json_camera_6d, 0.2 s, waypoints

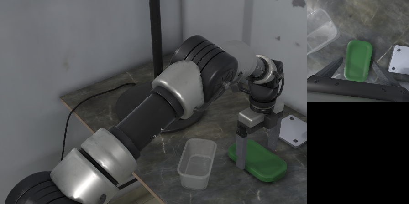R 297 151 1192, 6 83 55, 82 -36 45, 118. Camera 838, -6 -83 -55
{"arm": {"position": [0.297, 0.151, 1.192], "rotation": [-0.575, -0.426, 0.699, 0.816, -0.359, 0.452], "gripper": 0.118}}

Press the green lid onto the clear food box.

{"arm": {"position": [0.298, 0.162, 1.199], "rotation": [-0.575, -0.426, 0.699, 0.816, -0.362, 0.451], "gripper": 0.118}}
